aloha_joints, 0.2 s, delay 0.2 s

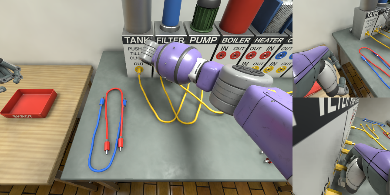R joints 89 6 -82 52 29 -96 147, 648 -124 45, 41 -1 -91, -3 -100 0, 1, tips 14 38 105, 18 63 109, 6 45 62, -10 43 56. L joints 56 90 -37 94 117 -64 -1, 418 398 193, -26 -42 -87, -96 17 20, 15, tips 17 -26 106, 17 -68 108, 6 -43 74, -10 -40 66. Torso joints 469. Base. Head 0 52. Camera 140 -1 501, 62 0 -79, 0 -100 0
[0.983, 1.568, -0.644, 1.647, 2.036, -1.124, -0.012, 0.16, 0.017, -0.026, 0.106, 0.017, -0.068, 0.108, 0.006, -0.043, 0.074, -0.010, -0.040, 0.066, 1.555, 0.112, -1.431, 0.904, 0.503, -1.671, 2.563, 0.01, 0.014, 0.038, 0.105, 0.018, 0.063, 0.109, 0.006, 0.045, 0.062, -0.010, 0.043, 0.056, 0.469, 0.000, 0.000, 0.000, 0.000, 0.906]

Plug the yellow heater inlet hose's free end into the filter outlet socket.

[0.980, 1.569, -0.646, 1.649, 2.037, -1.120, -0.012, 0.16, 0.017, -0.026, 0.106, 0.017, -0.069, 0.108, 0.006, -0.043, 0.074, -0.010, -0.040, 0.066, 1.550, 0.162, -1.441, 0.989, 0.517, -1.693, 2.579, 0.00, 0.022, 0.060, 0.089, 0.024, 0.033, 0.089, 0.006, 0.045, 0.062, -0.010, 0.043, 0.056, 0.470, 0.000, 0.000, 0.001, 0.002, 0.906]
